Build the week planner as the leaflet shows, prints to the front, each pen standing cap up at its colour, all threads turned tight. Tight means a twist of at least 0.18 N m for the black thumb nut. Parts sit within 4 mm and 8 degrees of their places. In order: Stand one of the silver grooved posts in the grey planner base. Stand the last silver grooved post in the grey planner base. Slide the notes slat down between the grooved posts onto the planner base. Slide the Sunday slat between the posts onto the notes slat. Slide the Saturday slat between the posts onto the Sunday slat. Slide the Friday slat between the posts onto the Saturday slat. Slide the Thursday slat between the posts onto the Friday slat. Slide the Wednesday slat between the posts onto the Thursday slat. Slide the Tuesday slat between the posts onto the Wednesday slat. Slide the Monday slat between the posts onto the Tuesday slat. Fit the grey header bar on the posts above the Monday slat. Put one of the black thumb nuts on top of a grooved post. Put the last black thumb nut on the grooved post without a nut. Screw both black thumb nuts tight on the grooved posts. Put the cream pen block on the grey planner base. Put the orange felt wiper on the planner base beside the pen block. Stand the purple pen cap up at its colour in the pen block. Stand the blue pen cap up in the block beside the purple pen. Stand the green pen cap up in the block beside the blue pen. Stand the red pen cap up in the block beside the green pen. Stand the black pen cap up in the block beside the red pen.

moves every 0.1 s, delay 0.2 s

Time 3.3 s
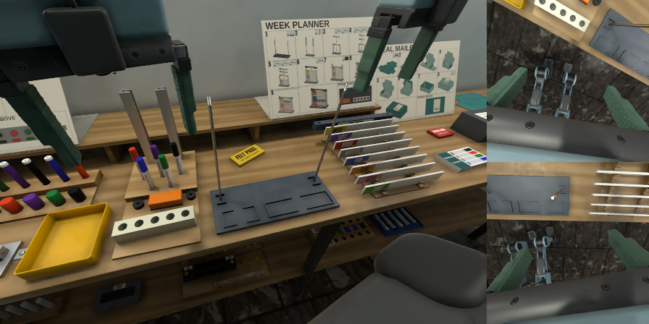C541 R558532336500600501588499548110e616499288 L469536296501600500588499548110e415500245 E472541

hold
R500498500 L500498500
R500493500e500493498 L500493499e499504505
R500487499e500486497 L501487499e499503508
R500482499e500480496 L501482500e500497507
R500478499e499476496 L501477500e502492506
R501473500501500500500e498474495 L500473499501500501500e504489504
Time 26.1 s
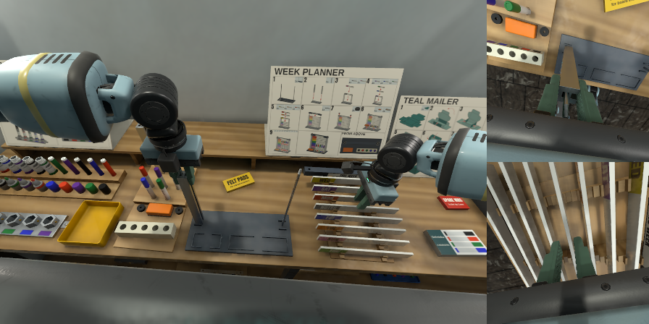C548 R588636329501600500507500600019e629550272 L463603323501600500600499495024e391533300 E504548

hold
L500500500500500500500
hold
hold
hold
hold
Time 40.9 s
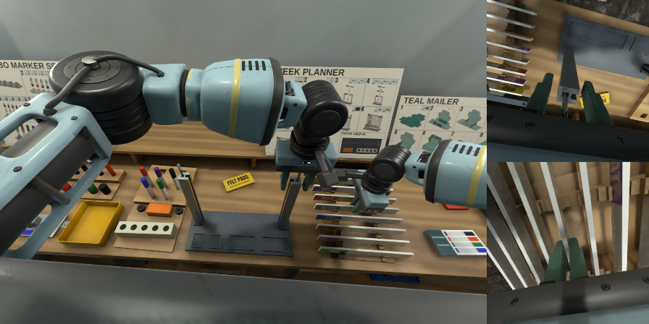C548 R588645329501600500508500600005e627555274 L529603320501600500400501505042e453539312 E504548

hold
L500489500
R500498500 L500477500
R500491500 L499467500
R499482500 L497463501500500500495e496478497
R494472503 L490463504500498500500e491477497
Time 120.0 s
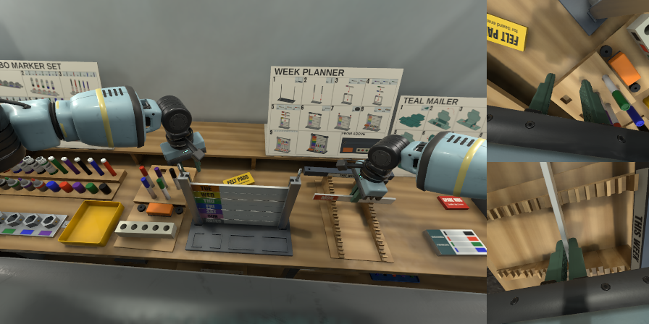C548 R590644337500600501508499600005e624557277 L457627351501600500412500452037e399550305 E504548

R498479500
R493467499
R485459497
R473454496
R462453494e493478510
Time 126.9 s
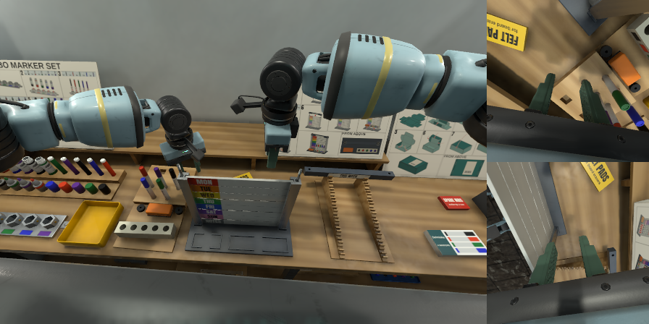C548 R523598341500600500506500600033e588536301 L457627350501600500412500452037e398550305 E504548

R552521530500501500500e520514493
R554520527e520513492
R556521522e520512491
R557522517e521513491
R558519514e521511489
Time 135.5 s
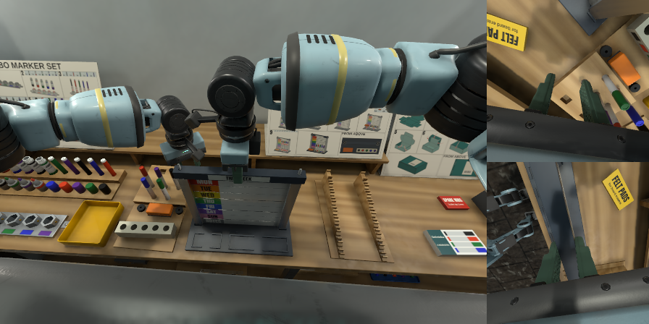C548 R497594322502600500506499600021e570531304 L457627350501600500412500452037e399550305 E504548

hold
hold
R500500500500500500512
hold
hold
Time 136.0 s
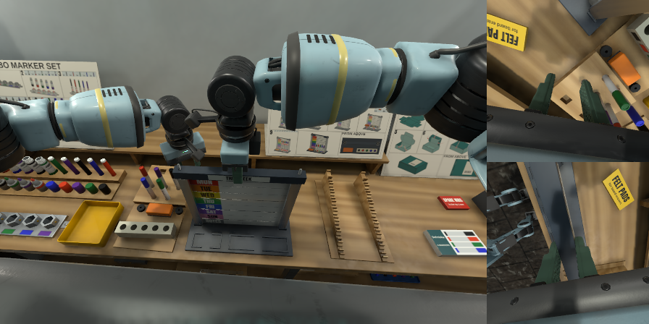C548 R497594322502600500506500600027e570531304 L457627350501600500412500452037e398550305 E504548

hold
L500500500500500500470
R500493500 L498502497500495500500
R500485500500500501503 L495505493500489500500
R502477502500498501500 L490510487500480500500
R505474503500496500500 L487515481500471500500
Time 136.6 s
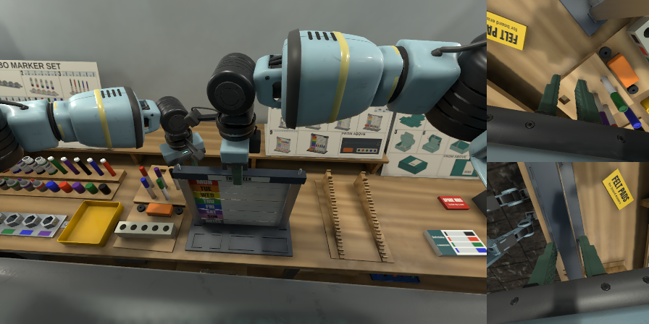C548 R497590322501600500506500600036e571529303 L456628349501600500417501445008e397551304 E504548

R512478508500491500500 L484517477499464500500
R521488513500484500500 L483518476499462500500e481505487
R532495521500475500500 L484519478500464500500
R541498527500468500500e528505495 L485519480500467500500
R546501530500463500500e530507494 L489523484499475500500
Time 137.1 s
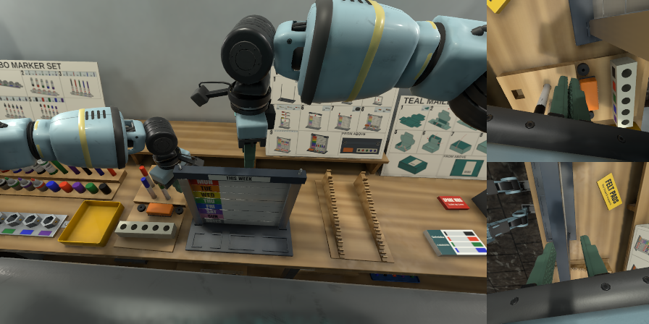C548 R507581328500600501481500598036e578528302 L448637338501600500465501406003e388554298 E504548

R549500532500461500500e529508494 L494525491499485500500
R550500533500460500500e526509493 L497524496500492501500
R550500533500460500500e522508493 L499518498
R549498532501460500500 L500508500
R548501530501461500500
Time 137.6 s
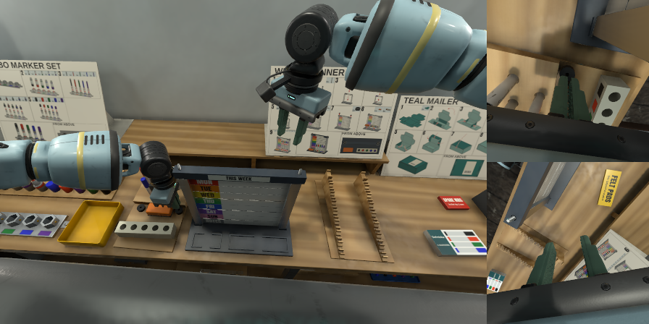C548 R533581346500600500421500561036e593532298 L444648333500600500492500400003e386560296 E504548

R544500528501464499500
R540500527500467499500 L500499501
R532500522500473500500
R522500515500481500500
R512500507501489499500
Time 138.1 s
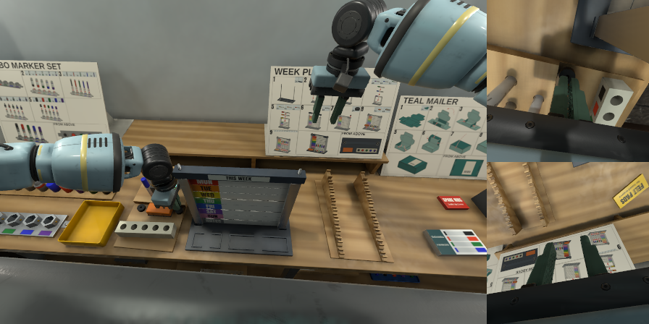C548 R556581360500600500400500502036e598536297 L444649333500600500492500400003e386561296 E504548

R504500502
hold
R500500500500500500500
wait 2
R499500500 L500501500
L500502499
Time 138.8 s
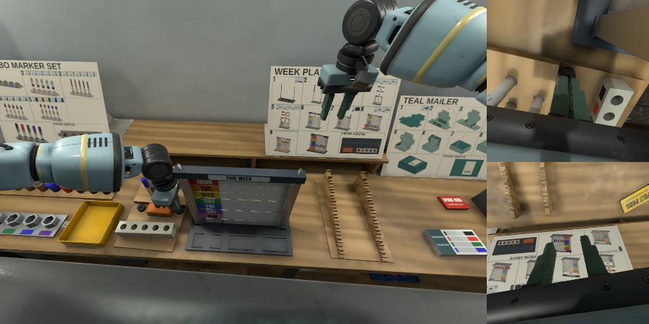C548 R559581362501600500400501492036e598536297 L444649333500600500492500400003e386561296 E504548

L501504499
L501505500
L500505500
L500505500
L500505500
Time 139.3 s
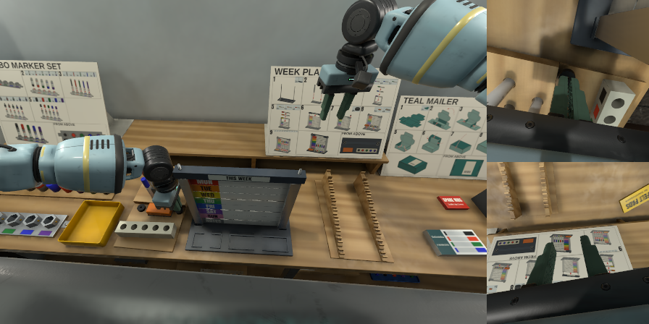C548 R559581362501600500400501492036e598536297 L444651333500600500492500400003e386562296 E504548

L500504500
L499504500
L499505500
L500505500
L501504500
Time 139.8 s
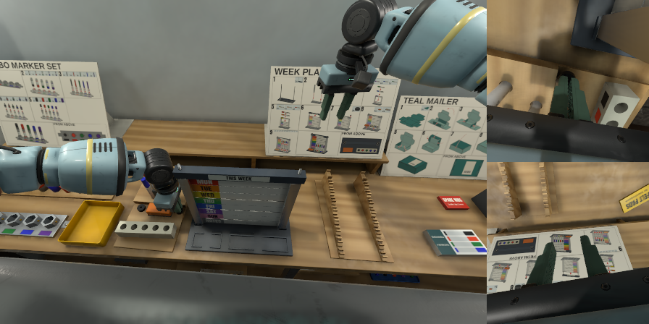C548 R559581362501600500400501492036e598536297 L444654333500600500492500400003e387563297 E504548

L500503500
L500500500
hold
hold
hold
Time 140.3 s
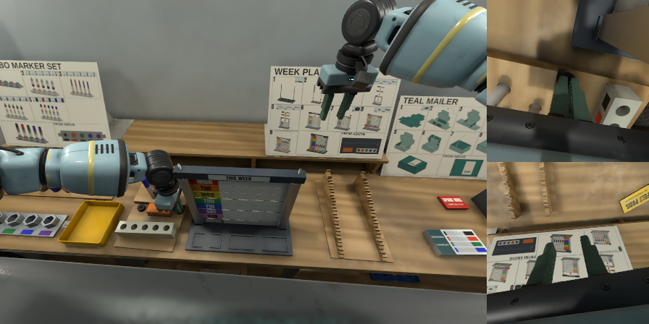C548 R559581362501600500400501492036e598536297 L444655333500600500492500400003e387563297 E504548

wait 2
L500501500
L500501499
L500502497
L500502494
L499502491
L499502491
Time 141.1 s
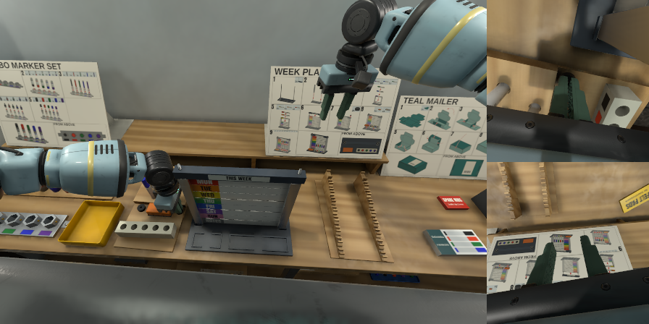C548 R559581362501600500400501492036e598536297 L444655332500600500492500400003e387563296 E504548

L499502493
L499502492
hold
L499501497
L500498498
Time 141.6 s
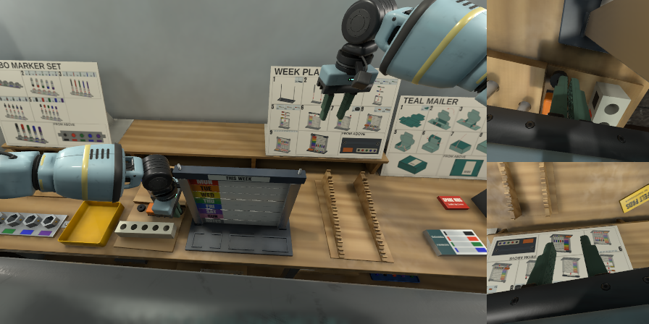C548 R559581362501600500400501492036e598536297 L444655329500600501492501400004e385563295 E504548

L500493499499500500533
L500486501
L500484501
L500489500
hold
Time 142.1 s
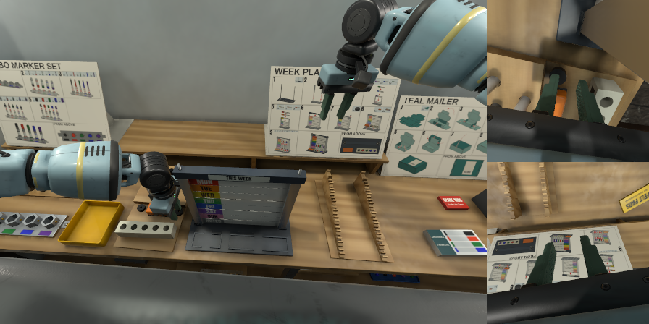C548 R559581362501600500400501492036e598536297 L444650328500600500492500400037e384561294 E504548

hold
hold
L501504505501501500471
L501507509
L501509509
L501509507
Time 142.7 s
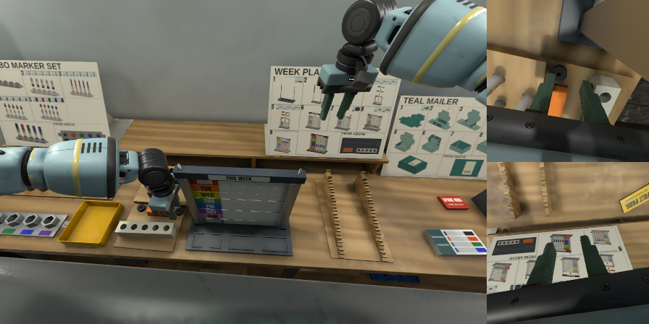C548 R559581362501600500400501492036e598536297 L444650329500600501491501400022e385562295 E504548

L501509504
L500508502
L500506500
hold
hold
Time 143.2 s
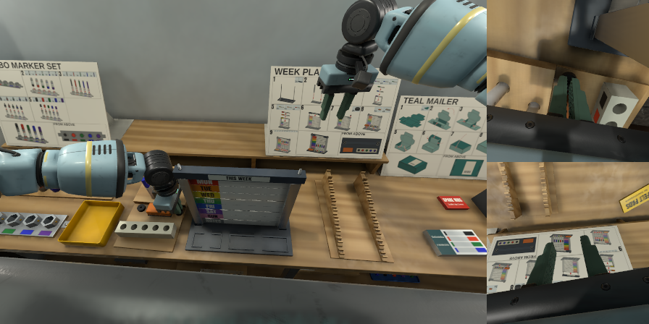C548 R559581362501600500400501492036e598536297 L444654332500600500491500400005e387564296 E504548

hold
hold
L500502500
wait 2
L500503499
L500503496
L500503494
L499503493
L499503492
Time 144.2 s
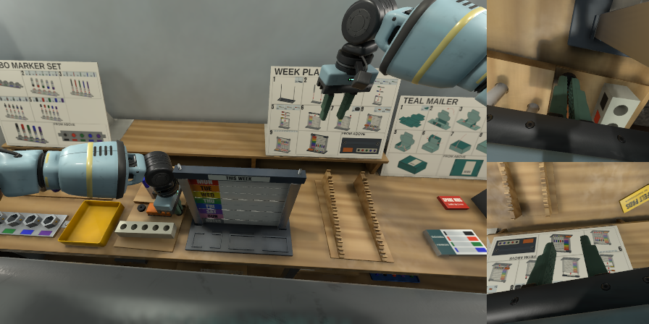C548 R559581362501600500400501492036e598536297 L444655332500600501491501400005e386564296 E504548

L499503491
hold
L499503496
hold
hold
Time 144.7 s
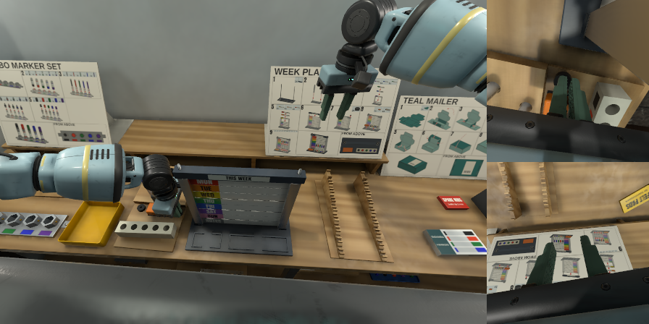C548 R559581362500600500400501492036e598536297 L444655329500600501491501400005e385564295 E504548

L499496500500500500528
L499493501499500500500
hold
L500498501
hold
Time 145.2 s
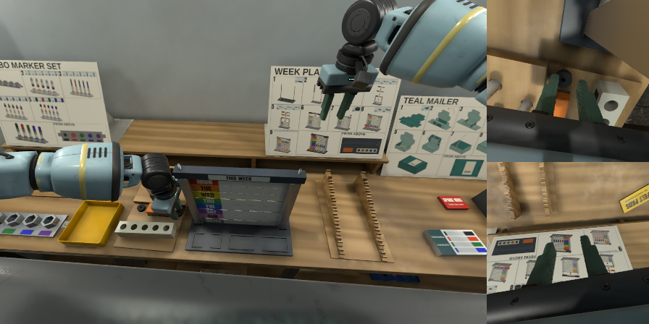C548 R559581362501600500400501492036e598536297 L444653329500600501491501400033e385563295 E504548

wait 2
L500500501
L501501502500499500500
L501502502
L501503501
L500504501
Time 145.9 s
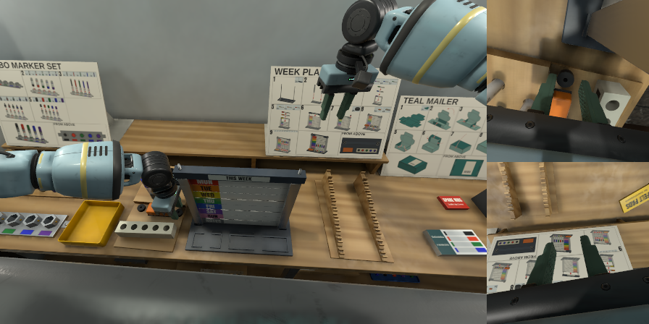C548 R559581362501600500400501492036e598536297 L444653330500600500492501400033e385564295 E504548

L500505500
L500505500
L500505500
L500505500
L500505500
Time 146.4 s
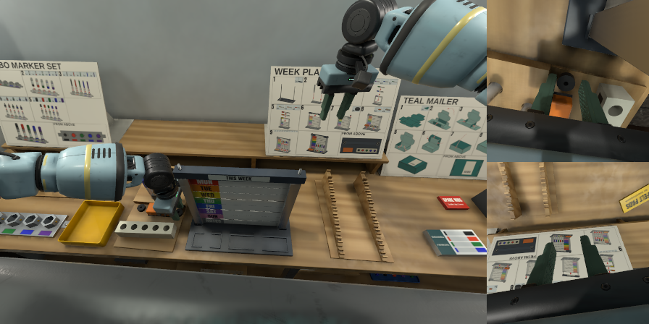C548 R559581362501600500400501492036e598536297 L444655330500600500492500400033e386565295 E504548

hold
hold
L500501500
hold
hold
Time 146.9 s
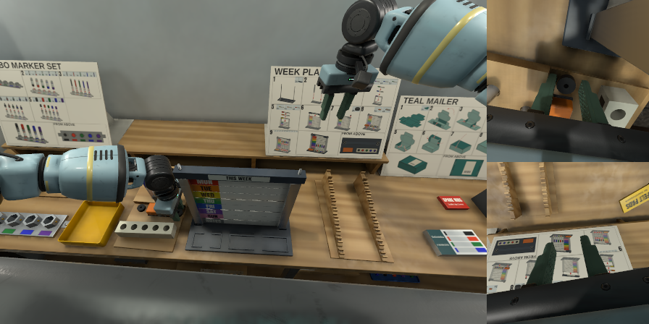C548 R559581362501600500400501492036e598536297 L444657330500600500492500400033e386566295 E504548

L500500500500500500467
hold
hold
hold
hold
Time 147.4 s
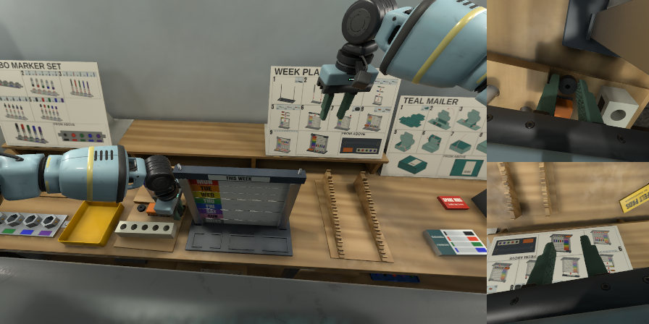C548 R559581362501600500400501492036e598536297 L444657330500600500492500400025e386566295 E504548

hold
L500489500
L500475500
L500458500
L499446500e489473496
L499439500e490469496
L500436500e491470495
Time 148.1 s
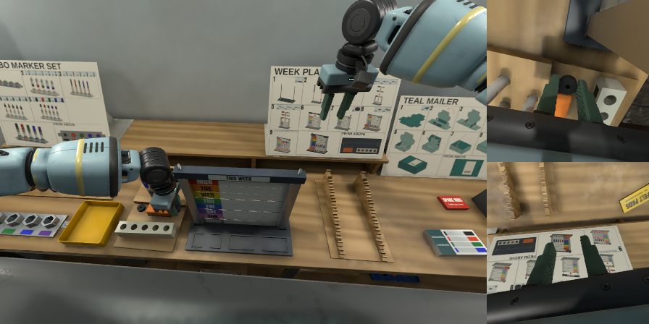C548 R559581362501600500400501492036e598536297 L444643330500600501492501400025e382558294 E504548

L500435500e493472495
L501433500e495472496
L503434500e499472498
L508435499499501500500e504473501
L520440498499503500500e514473508
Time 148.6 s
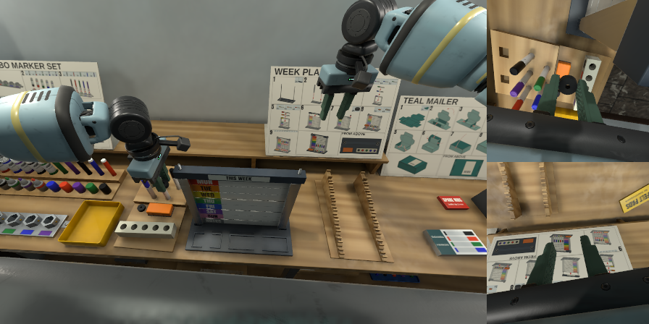C548 R559581362501600500400501492036e598536297 L444608330500600501492501400025e379542291 E504548

L533448496499505500500
L546460495500506501500
L556471494500507501500
L562482492500508500500e549484525
L564490492500508499500e552486522
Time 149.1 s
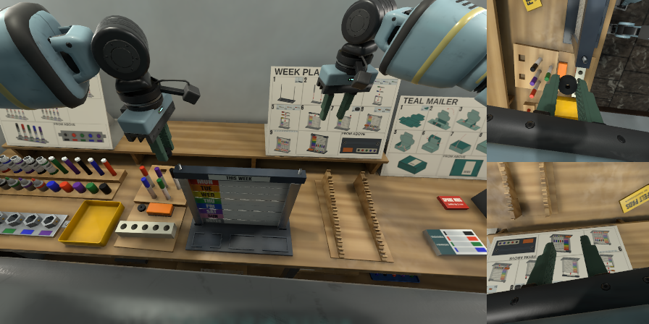C548 R559581362501600500400501492036e598536297 L461580329500600501484501401025e394530300 E504548

L565493492500509499500e556490520
L565494492500509500500e558493516
L565494492501508500500e560494511
L565493492501508499500e560494506
L562495492500508499500e559497502
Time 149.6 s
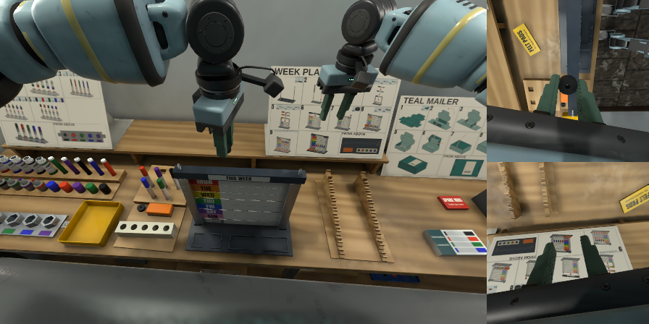C548 R559581362501600500400501492036e598536297 L496575324500600500468500405025e425524310 E504548

L558496493500508499500e556499498
L547501495501506499500e545501496
L532509497501504499500e531505497
L517517499501503499500
L507519500
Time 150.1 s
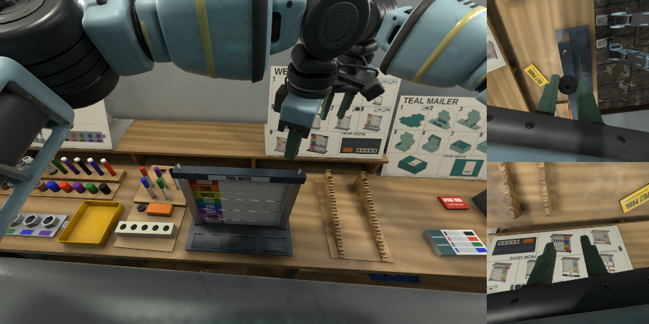C548 R559581362500600500400501492036e598536297 L526573320500600500456500410025e452524309 E504548

L501518500500500500500
L500512500
L500507500
hold
hold
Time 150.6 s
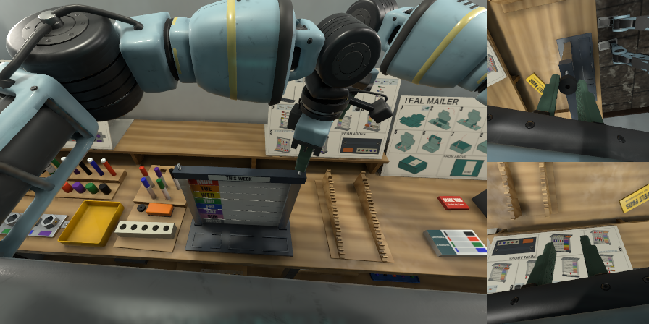C548 R559581362501600500400501492036e598536297 L530582320501600500455501411025e453528310 E504548

hold
L499501501
L498502502
L498504502499500500500
L498505501
L499505501
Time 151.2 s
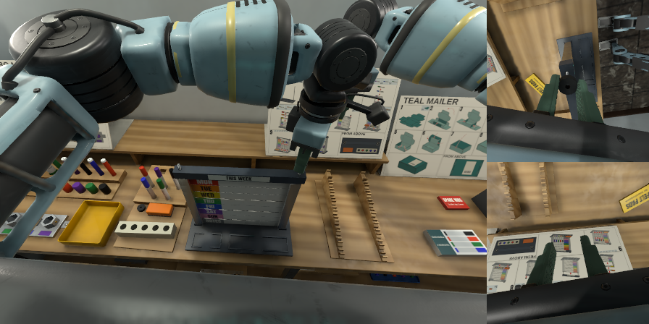C548 R559581362501600500400501492036e598536297 L529583321501600500454501411025e453529310 E504548

L500505500
L500505500
L500505500
L500505500
L500506500
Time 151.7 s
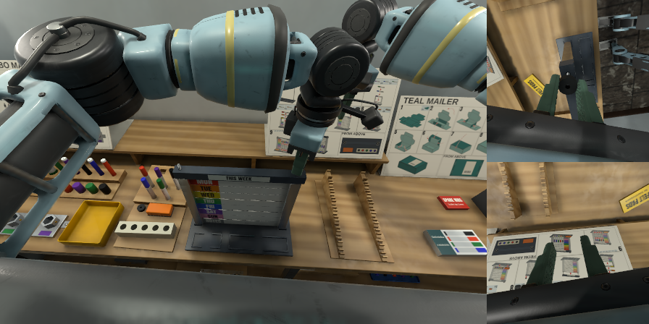C548 R559581362501600500400501492036e598536297 L529585321501600500454500411025e452530311 E504548

L500500500
hold
hold
hold
hold
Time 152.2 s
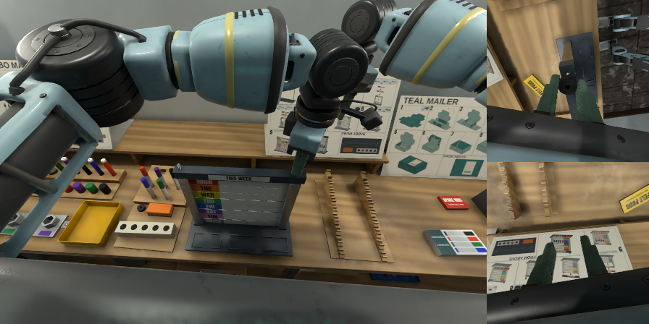C548 R559581362501600500400501492036e598536297 L529585321501600500455500411025e452530311 E504548

hold
L501500500
L502500499
L502501499
L501503499
R500500500 L500504499
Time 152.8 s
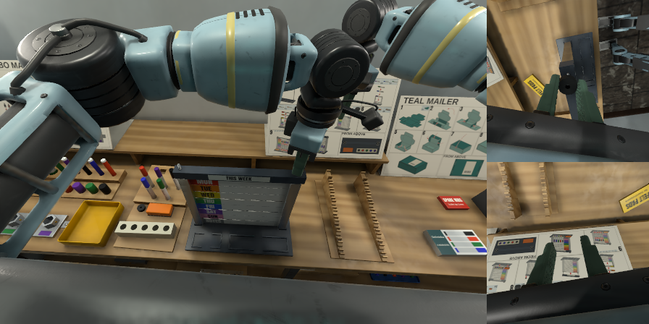C548 R559581362501600500400501492036e598536297 L529585321501600500455500411025e453530311 E504548

L500506499
L500500500
hold
hold
hold
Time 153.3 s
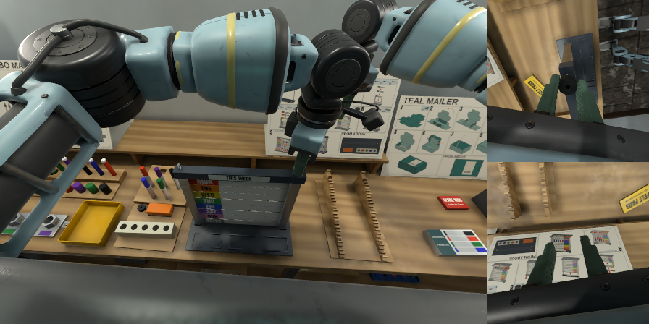C548 R559581362501600500400501492036e598536297 L529585321501600500455500411025e453531311 E504548

hold
hold
L500501499
L500503499
L500505500
L500506500
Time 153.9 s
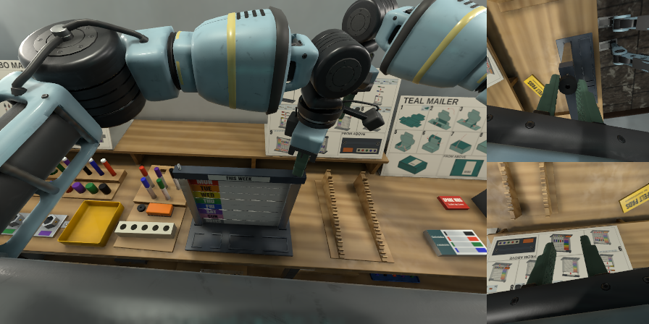C548 R559581362501600500400501492036e598536297 L529585320501600500455500411025e453530311 E504548

L500500500
hold
hold
hold
hold
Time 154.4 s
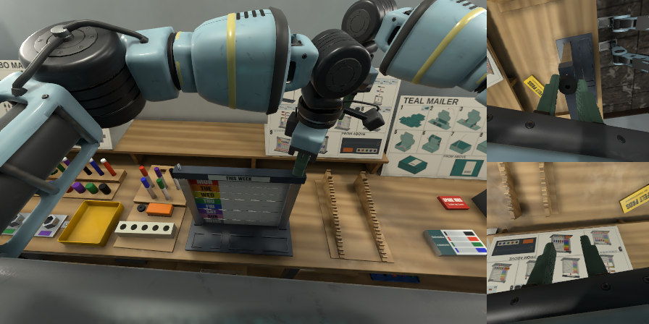C548 R559581362501600500400501492036e598536297 L529585320501600500455500411025e453531311 E504548

hold
hold
L500501500501500500500
R500500500 L500502500
L500503500
hold
